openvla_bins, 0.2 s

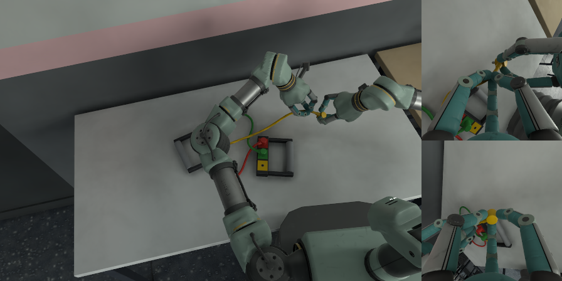R 380 -87 1091, -36 17 92, 27 96 -7, 19, tips 0 -17 146, 15 9 146, -15 9 147. L 323 -106 1081, 61 43 67, 78 -19 -59, 0, tips 0 6 147, 8 -3 148, -9 -4 148. Base. Camera 1044, -7 -50 -86

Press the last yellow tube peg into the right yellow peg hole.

128 128 128 128 128 128 1 128 142 119 112 118 115 144 119 114 128 128 128 128 128 128 0 128 128 128 128 128 128 128 128 128 128 128 128
